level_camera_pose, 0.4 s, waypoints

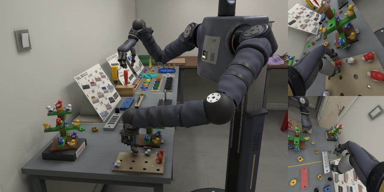R -90 242 1279, 0 100 0, -70 0 -71, 38, tips 15 20 124, 24 73 125, 6 73 126, -10 41 66, -21 39 60. L -56 542 916, 1 100 0, 17 0 -99, 26, tips 15 -27 124, 24 -67 125, 7 -67 125, -10 -41 66, -21 -39 60. Base. Camera 1374, -1 31 95, 100 3 0
R477561570500600500430500429038t500500500i500500500m500500500r500500500l500500500 L486635479501600500517500401026t500500500i500500500m500500500r500500500l500500500 B500500500

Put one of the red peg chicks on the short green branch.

Rt500499500i500501500 L486637479501600500517500401024t500499500i500502500m500501500l500501500
